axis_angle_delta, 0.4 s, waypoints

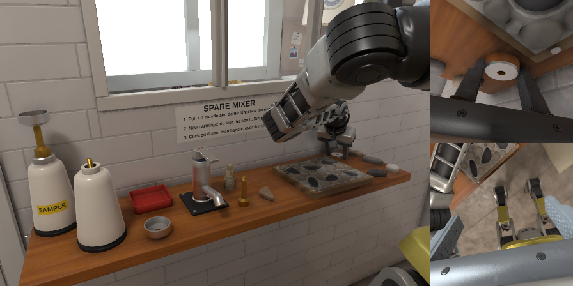R 335 67 377, 0 0 -100, 0 -100 0, 110. L 579 30 18, 39 -28 -88, 58 81 0, 44. Base. Camera -394 412 406, 94 5 -34, 5 -100 -2

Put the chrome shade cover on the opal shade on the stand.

right position: 0.0 0.0 0.0
left position: -1.4 1.2 2.8; rotation: -0.39 0.38 -0.84 0.3; gripper: 3.6
base: 0.0 0.0 0.0
